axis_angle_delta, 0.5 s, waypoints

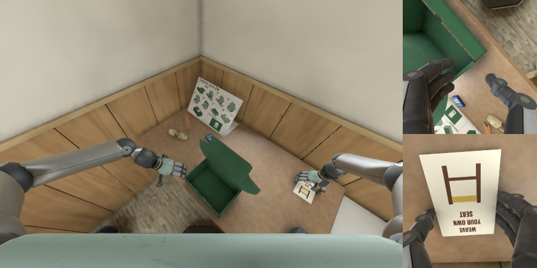R 416 -622 796, 0 2 -100, 65 76 2, 97, tips 0 -65 145, 23 50 146, 0 50 146, -23 50 146. L 429 121 935, 6 -50 -86, 15 86 -49, 49, tips 0 35 145, 23 -33 147, 0 -33 147, -23 -33 147. Base. Head 0 52. Camera 130 1 1648, 62 0 -78, 0 -100 0

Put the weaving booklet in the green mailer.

right position: -0.4 -0.2 -0.3; rotation: -0.51 0.86 0.02 0.8; gripper: 8.0; thumb: 0.0 1.3 0.0; index: 0.0 -0.4 0.1; middle: 0.0 -0.5 0.1; ring: 0.0 -0.5 0.0
left position: 0.0 -0.1 0.0; thumb: 0.0 0.0 0.0; index: 0.0 0.0 0.0; middle: 0.0 0.0 0.0; ring: 0.0 0.0 0.0
base: 0.0 0.0 0.0
head: 0.0 -0.1
